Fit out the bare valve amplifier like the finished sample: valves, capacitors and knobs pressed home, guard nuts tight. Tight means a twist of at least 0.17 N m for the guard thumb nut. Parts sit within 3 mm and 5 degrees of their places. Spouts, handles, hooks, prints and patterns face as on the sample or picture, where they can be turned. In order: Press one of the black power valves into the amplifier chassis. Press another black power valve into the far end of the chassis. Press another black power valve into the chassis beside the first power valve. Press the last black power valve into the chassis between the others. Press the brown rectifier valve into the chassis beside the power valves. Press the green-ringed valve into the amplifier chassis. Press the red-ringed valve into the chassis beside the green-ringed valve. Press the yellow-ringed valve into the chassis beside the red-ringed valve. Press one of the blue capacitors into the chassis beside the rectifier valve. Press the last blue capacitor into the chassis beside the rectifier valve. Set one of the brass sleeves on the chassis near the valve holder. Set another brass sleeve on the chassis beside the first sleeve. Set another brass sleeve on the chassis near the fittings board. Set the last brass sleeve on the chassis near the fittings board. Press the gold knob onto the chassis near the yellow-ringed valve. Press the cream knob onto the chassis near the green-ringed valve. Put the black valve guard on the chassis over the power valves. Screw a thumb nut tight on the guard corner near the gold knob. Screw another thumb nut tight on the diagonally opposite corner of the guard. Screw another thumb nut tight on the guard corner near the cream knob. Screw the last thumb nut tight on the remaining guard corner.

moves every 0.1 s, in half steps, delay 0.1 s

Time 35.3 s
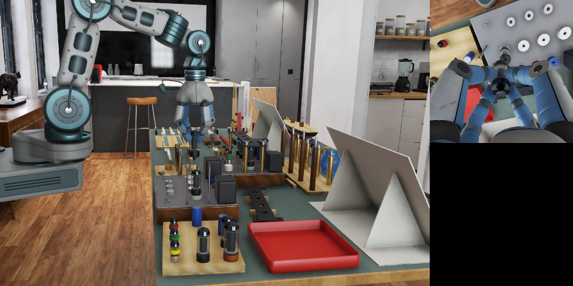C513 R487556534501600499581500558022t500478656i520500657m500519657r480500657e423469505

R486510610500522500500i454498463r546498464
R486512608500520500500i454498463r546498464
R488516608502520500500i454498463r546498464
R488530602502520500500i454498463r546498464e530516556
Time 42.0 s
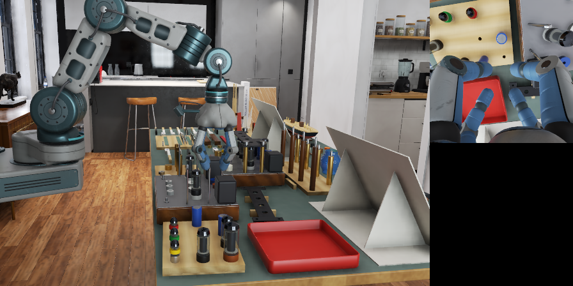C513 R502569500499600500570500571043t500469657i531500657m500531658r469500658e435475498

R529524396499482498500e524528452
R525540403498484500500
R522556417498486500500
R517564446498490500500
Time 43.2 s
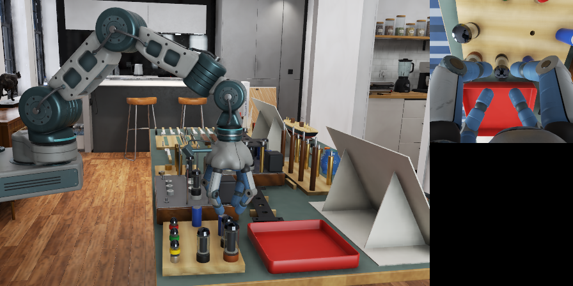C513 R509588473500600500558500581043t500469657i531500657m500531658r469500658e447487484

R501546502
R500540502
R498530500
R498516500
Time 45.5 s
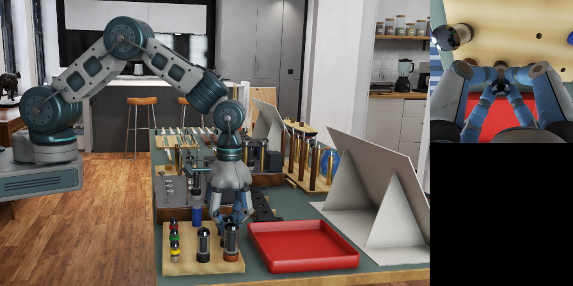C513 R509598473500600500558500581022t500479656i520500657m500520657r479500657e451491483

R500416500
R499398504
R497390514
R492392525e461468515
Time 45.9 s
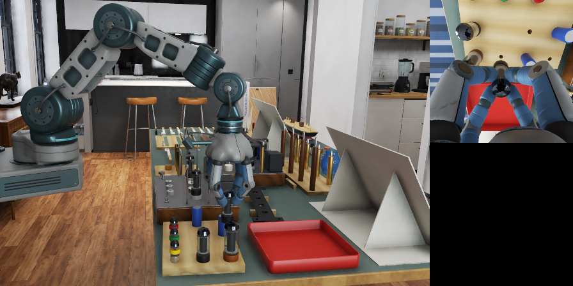C513 R509579474501600500558500581022t500479656i520500657m500520657r479500657e445485485

R485404546e460470521
R477420569e460470529
R472442590
R469462602
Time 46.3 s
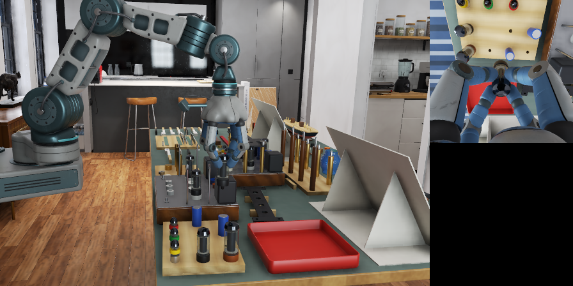C513 R506560485501600500558500581022t500480656i520500657m500520657r479500657e437477490

R467476605
R466484607
R466486609
R466486607
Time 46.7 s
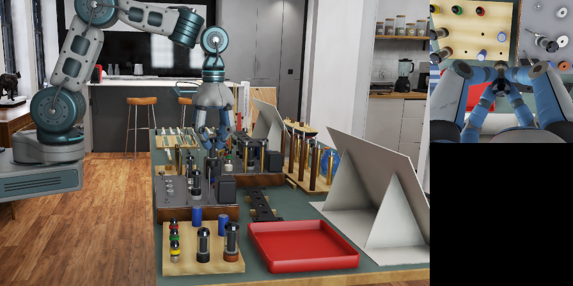C513 R499555507501600499558500581022t500480656i520500657m500520657r479500657e430472498

R466486607
R466488607
R466500607
R467518603
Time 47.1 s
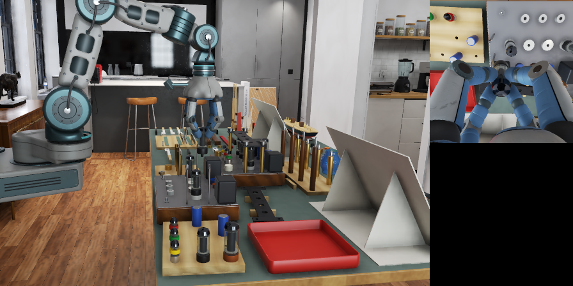C513 R492553530500600499558500581022t500480656i520500657m500520657r479500657e426470505

R473546588
R480574567e524512528
R488596540e531518524
R494602517
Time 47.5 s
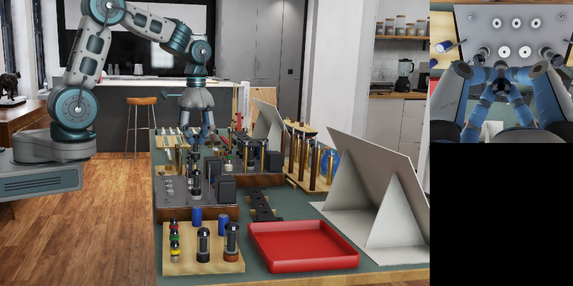C513 R486564548500600499558501581022t500480656i520500657m500520657r479500657e428471513

R497586505t500531480m500452460
R498562500
R499532498
hold
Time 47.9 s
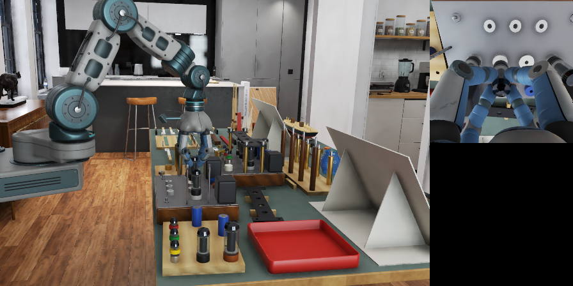C513 R486581549500600500558501581022t500480656i520500657m500520657r479500657e435474517

hold
R500500498
hold
R500504498
R500508498
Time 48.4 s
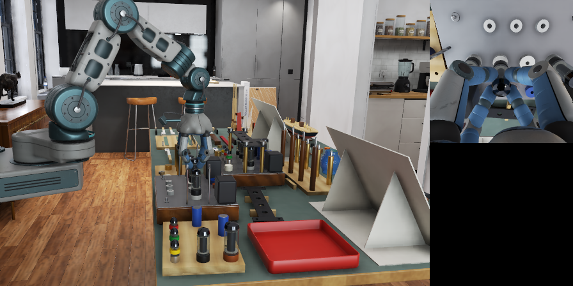C513 R486581549500600500558500581022t500480656i520500657m500520657r479500657e435475517

R500512498
R500512498
R500512500
R500514500
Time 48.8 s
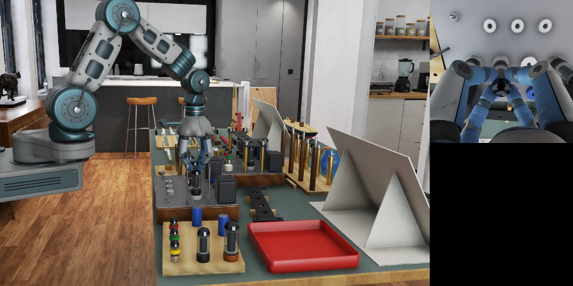C513 R486583548500600500558500581022t500480656i520500657m500520657r479500657e436475518

R498520500
R499522498
R499522498
R499530498t500530481i455501463r546501462
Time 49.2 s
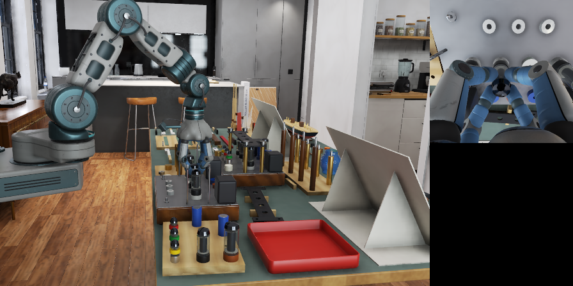C513 R486586548501600500558500581022t500480656i520500657m500520657r479500657e438476518

R500530498t500532479m500453461r545500463
R500528498
R500518498
R500510498
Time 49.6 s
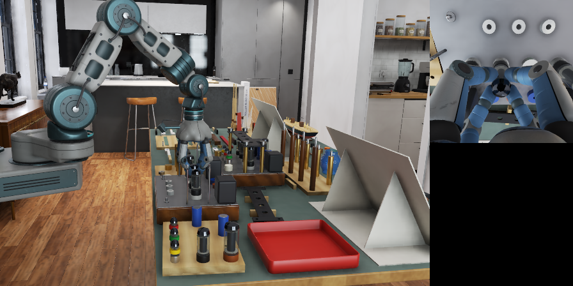C513 R486586548501600501558499581022t500480656i520500657m500520657r479500657e438476518

R500504500
R500502500
R500500500
hold
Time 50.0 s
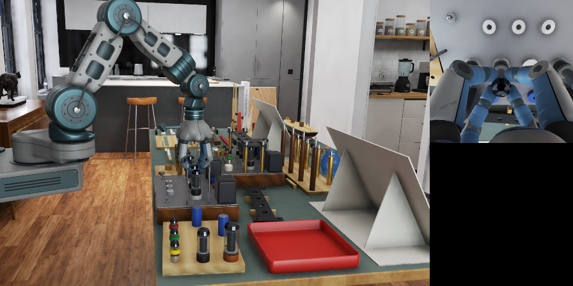C513 R486586548500600500558500581022t500480656i520500657m500520657r479500657e437476518

hold
hold
R500498500
R500498500498500501500
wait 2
R500498500500500500500t500525486i464500475m500462474r537500475
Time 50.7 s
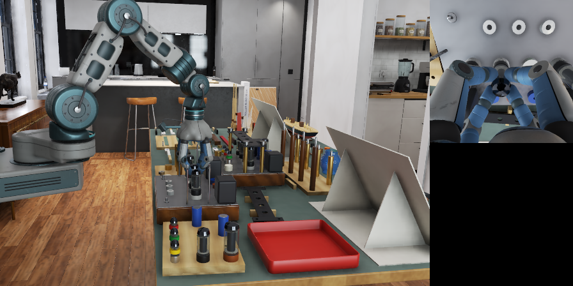C513 R486586548500600500558500581022t500480656i520500657m500520657r479500657e437476519

Rt500509496i486500493m500486493r514500493
Rt500499500i501500500m500501500r499500500
Rt500497500i503500500m500503500r497500500
Rt500495500i504500500m500504500r496500500
Rt500494500i506500500m500507500r494500500
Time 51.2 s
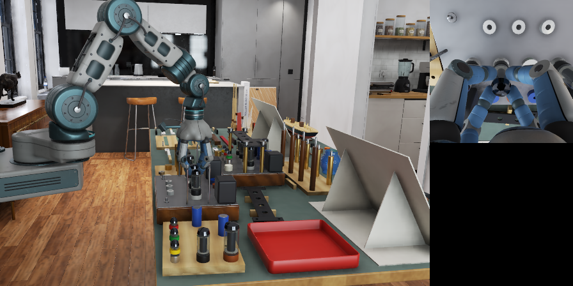C513 R486586548500600500558500581027t500477657i523500657m500523658r477500657e437476518

Ri506500500
R500500500i504500500m500504499r497500500
hold
hold
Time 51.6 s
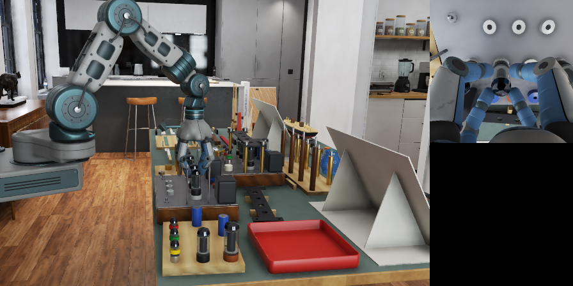C513 R486586548500600500558500581039t500471657i529500657m500529657r471500657e437476519

hold
R500472500t500498500i502500500m500502500r498500500
R500440498
R502414492
R503408480
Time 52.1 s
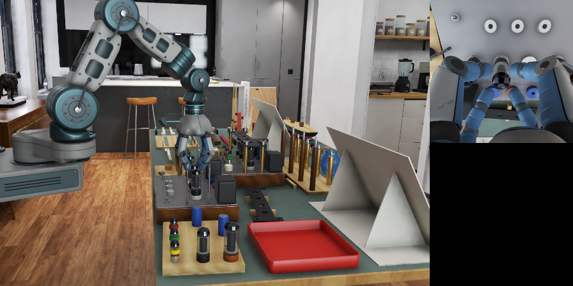C513 R486580548500600500558500581042t500470657i530500657m500531657r470500657e435474517

R505420454
R507440430
R509472410
R512500398
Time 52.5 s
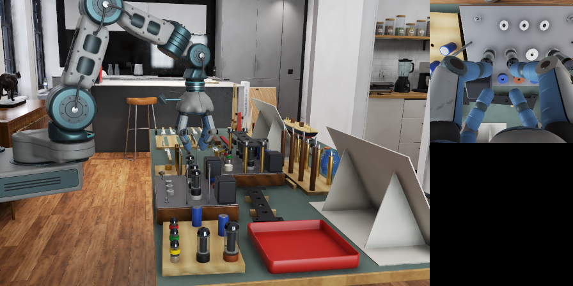C513 R486563539500600500558500581043t500469657i531500657m500531657r469500657e427470509

R513518394
R513524394e500508459
R511528396
R511528396
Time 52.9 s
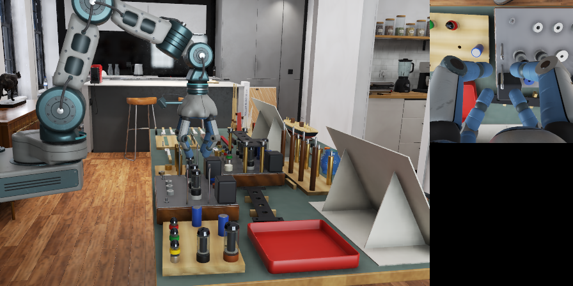C513 R489565518500600500558500581043t500469657i531500657m500531657r469500657e425471501

R513528396
R513526396
R511526396
R513528396
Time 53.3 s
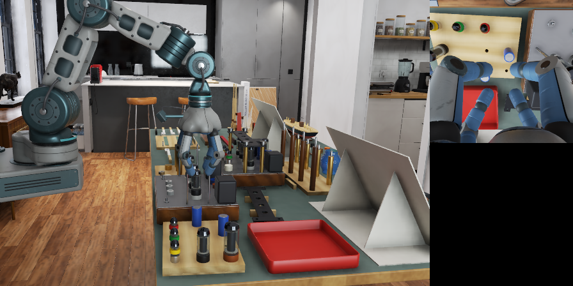C513 R491571495500600500558500581043t500469657i531500657m500531657r469500657e427473493

R512528398
R512528398
R510530398
R511534402
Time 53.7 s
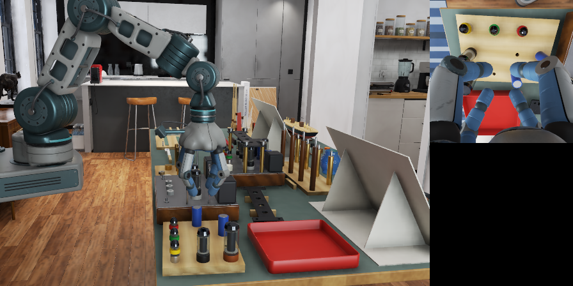C513 R494577473500600500558500581043t500469657i531500657m500531657r469500657e432477484

R508536422e518530459
R506532448e513526470
R502520476
R502506492
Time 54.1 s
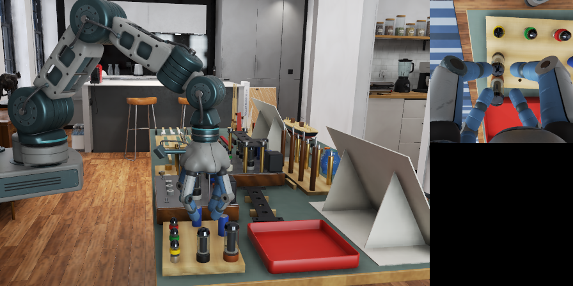C513 R495584456500600500558500581043t500469657i531500657m500531657r469500657e436483476

hold
hold
hold
hold
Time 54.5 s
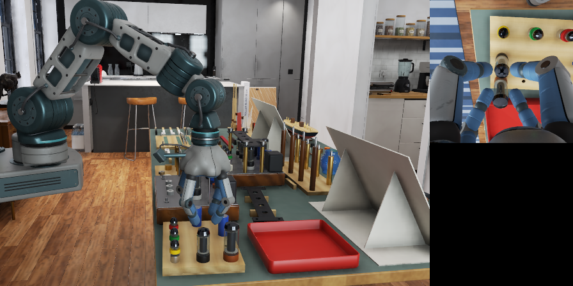C513 R496585455500600500558500581043t500469657i531500657m500531657r469500657e437483475

R500518502
R500536502
R500546502
R500546502
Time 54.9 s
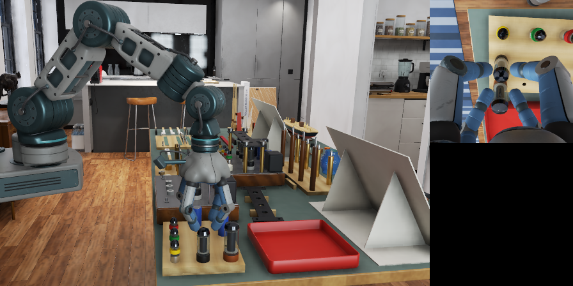C513 R496590455500600500558500581043t500469657i531500657m500531657r469500657e438485475

R500540502
R500530500
R500516500
hold
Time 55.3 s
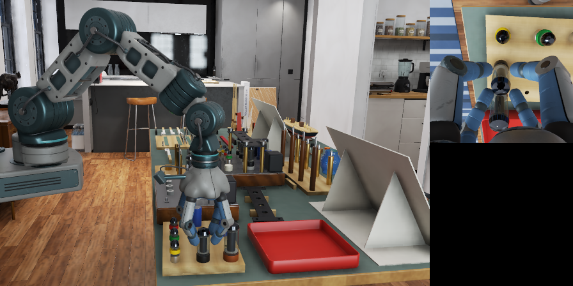C513 R496598456500600500558500581043t500469657i531500657m500531657r469500657e441488474

hold
Rt500504500i496500500m500496500r505500500
hold
Ri496500500
Rt500504500i496500500m500496500r505500500
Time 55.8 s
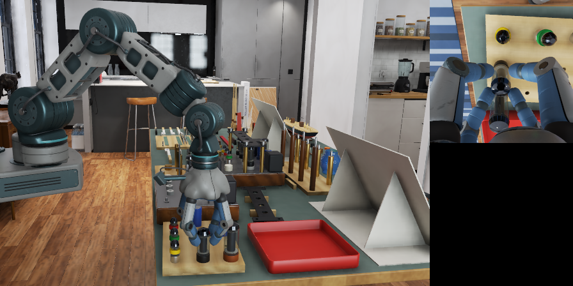C513 R496598456500600500558500581036t500473657i527500657m500528657r474500657e442488474

Ri496500500r505500500
Rt500504500i496500500m500496500r505500500
Rt500504500i496500500m500496500r505500500
Rt500501500i495500500r501500500
Rt500498500i501500500m500496501
Rt500501500i498500499m500500501r502500499
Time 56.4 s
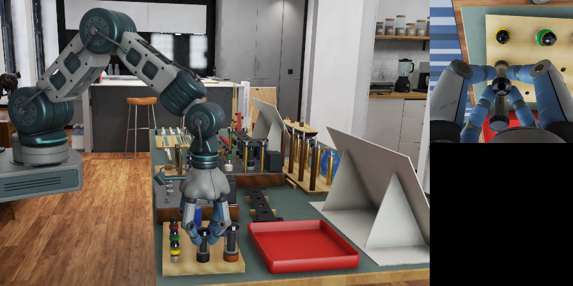C513 R496598456500600500558500581028t500477657i523500658m500523657r478500658e442488474

Rt500514494i480500490m500482491r522500489
Rt500525487i463500477m500466477r537500476
Rt500524486i464500476m500466476r537500475
Rm500467478r536500476
Rt500522487i465500477
hold
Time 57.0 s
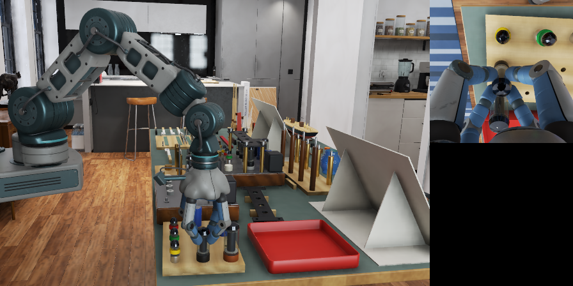C513 R496598456500600500558500581023t500479656i521500657m500520657r480500657e442488474

hold
R500474500
R500446500
R500416500
R499398504
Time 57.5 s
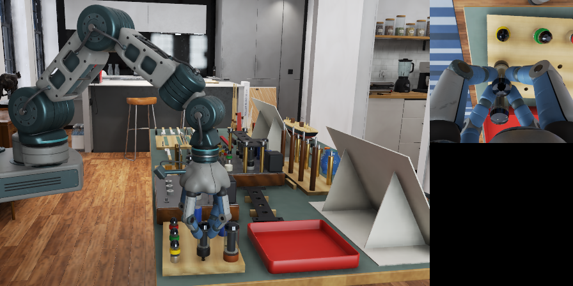C513 R496593456500600500558500581023t500479656i521500657m500520657r480500657e440486474

R499390514t500525485i461500472m500463474r539500472
R495392528t500527483i457500468m500459469r543500467
R494406552t500530480i454500462m500456464r546500461e460470528
R492424576
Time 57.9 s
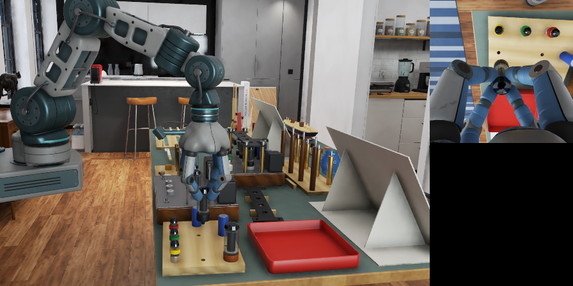C513 R495571458501600500558500581022t500480656i521500657m500520657r480500657e431478479

R489448596
R488470608r546501462
R488484612
R486490612
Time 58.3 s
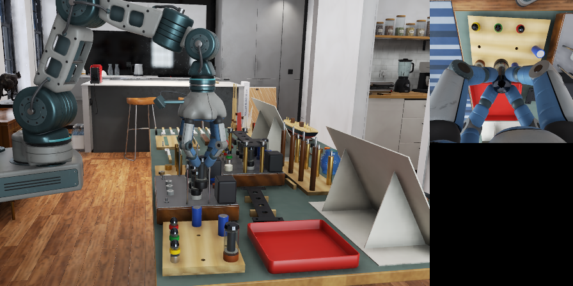C513 R493559477500600499558500581022t500480656i521500657m500521657r480500657e424472487

R488494612
R487494614
R487494614
R485492614
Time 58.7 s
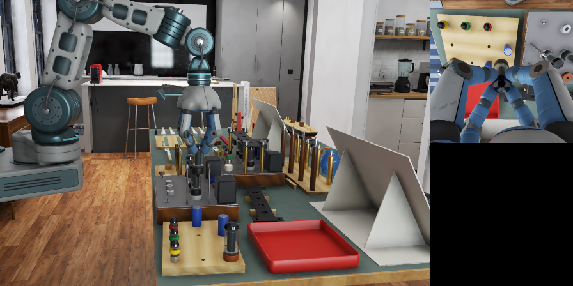C513 R490557501500600499558500581022t500480656i521500657m500520657r480500657e422470496

R488492612
R488494612
R487494614t500529481i454501462r546501461e512504534
R487494614i454501462r546501461
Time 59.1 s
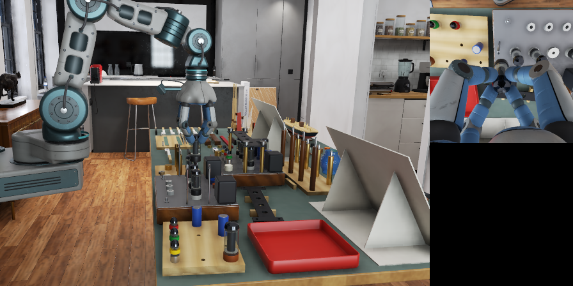C513 R488555526500600499558500581022t500480656i521500657m500520657r480500657e422469504

R486500612i454501462r546501461
R488512610i454501462r546501461
R488538600i454501462r546501461
R490562584i454502462r546502461
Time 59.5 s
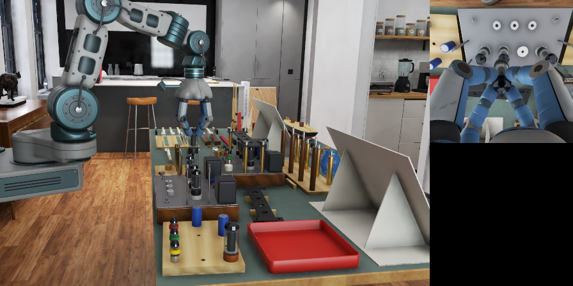C513 R485556550500600499558501581022t500480656i521500657m500520657r480500657e426470513

R493586556i454502462r546502461
R496598532i454502462r546502461
R499586512i454502462r546502461
R500562502i454502461r546502461
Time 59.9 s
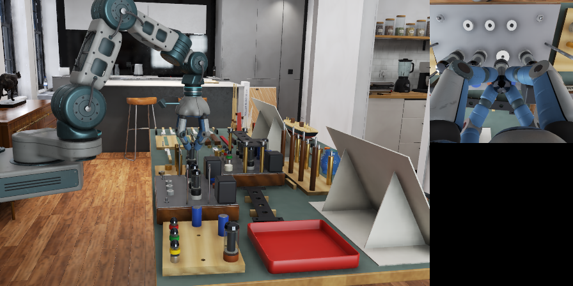C513 R483573563500600499558501581022t500480656i521500657m500520657r480500657e434473523

R501534496i454502461r546502461
Ri454502461r546502461
R500500498t500529482i454502462r546502461
Ri454502462r546502461
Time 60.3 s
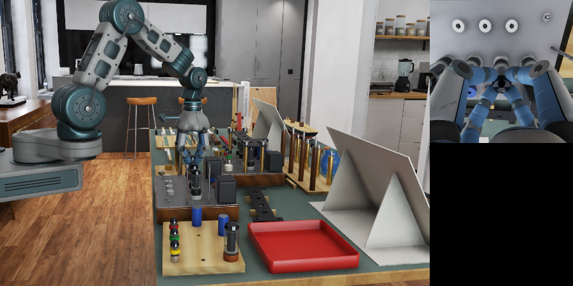C513 R483581563500600500558500581022t500480656i521500657m500520657r480500657e437475526

Ri454502462r546502461
R500496500i454502462r546502461
R500494500i454502462r546502461
R500500500i454502462r546502461
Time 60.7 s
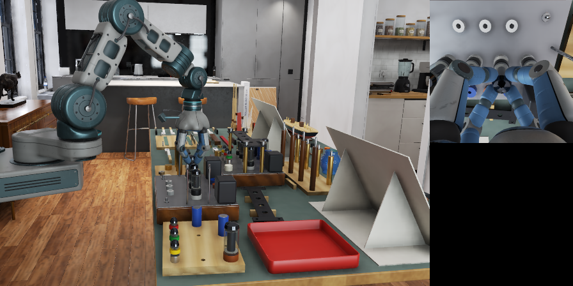C513 R483581563500600500558500581022t500480656i521500657m500520657r480500657e437475526

R500508500i454502462r546502461
R500514498i454502462r546502461
R500516498i454502462r546502461
R499518498i454502461r546502461
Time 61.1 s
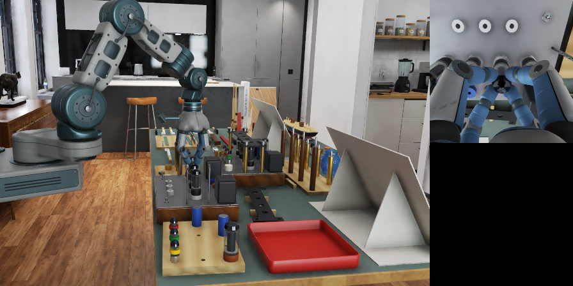C513 R483582563500600500558500581022t500480656i521500657m500520657r480500657e437475526

R499520498i454503461r546503461
R498522500i454503461r546503461
R498528500i454503462m500457465r546503461e509514504
R498528500t500530480i455500463m500456464r546500462
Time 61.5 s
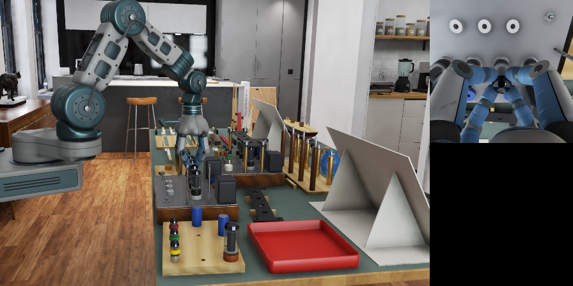C513 R483584563501600500558499581022t500480656i521500657m500520657r480500657e438476527

hold
R498516500
R498506500
R498502500
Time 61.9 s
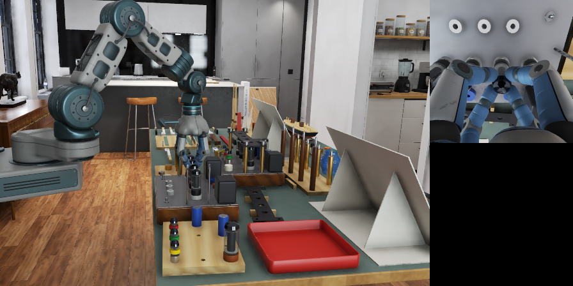C513 R483585563501600500558499581022t500480655i521500657m500520656r480500657e438477526

R498498500
hold
hold
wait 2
R500496500
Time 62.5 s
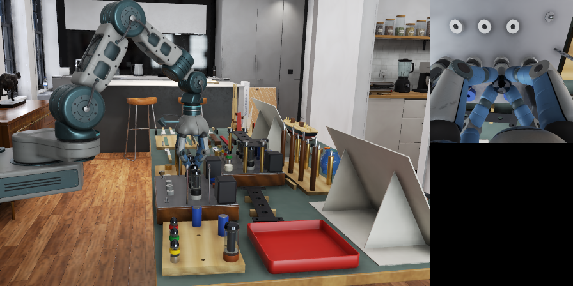C513 R483585563500600500558500581022t500480655i521500657m500520656r480500657e438477526

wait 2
Rt500516491i474500485m500475485r526500484
Rt500501500i499500500m500501500r499500500
Rt500498500i502500500m500502500r498500500
Rt500496500i504500500m500504500r496500500
Ri503500499
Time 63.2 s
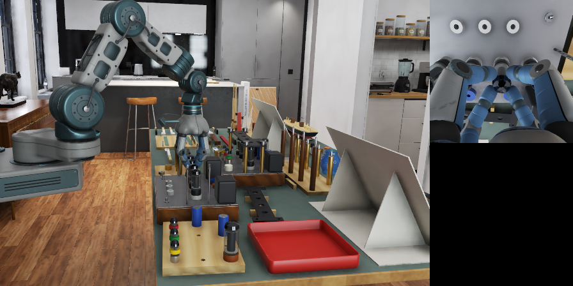C513 R483584563500600500558500581028t500477656i524500657m500524657r477500657e438476526

Rt500498500
Rt500498501i503500500m500503500r496500500
Rt500497501r496500500
Rt500497501m500503500
Ri502500501m500502501
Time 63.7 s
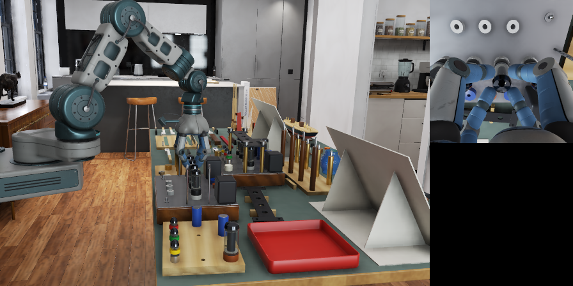C513 R483584563500600500558500581035t500473657i527500657m500527657r473500657e438476526

hold
Rr499500500
Rt500499500
R498484500t500495501i504500500m500504500r495500501
R498456500
R502432492t500497500r497500500
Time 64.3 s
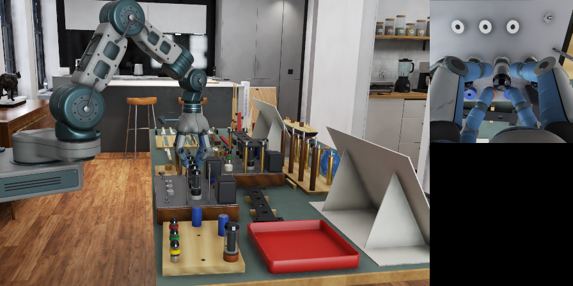C513 R483582563500600500558500581043t500469658i531500658m500531658r469500658e437476526

R508420477
R514428452
R521448423
R527472404
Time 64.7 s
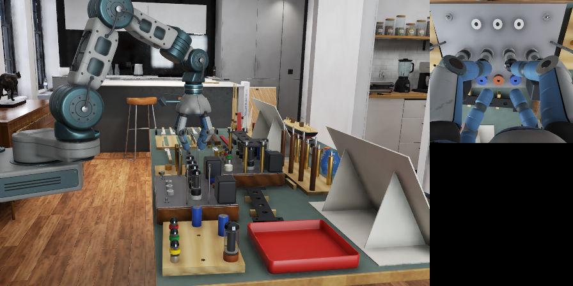C513 R485566556500600500558500581047t500467657i533500658m500533658r468500657e431472519

R529492396
R530504394
R530508394
R530510394
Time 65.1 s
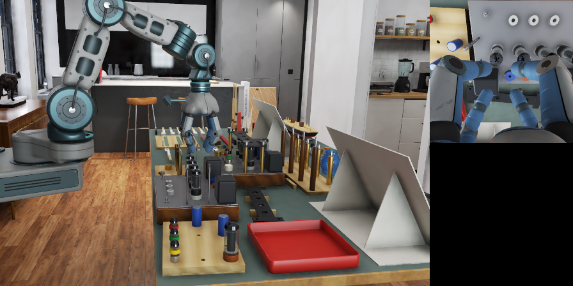C513 R491565534500600500558500581047t500467657i533500658m500533658r467500657e429471509

R530510394
R527510395e510512457
R527510395
R528510393
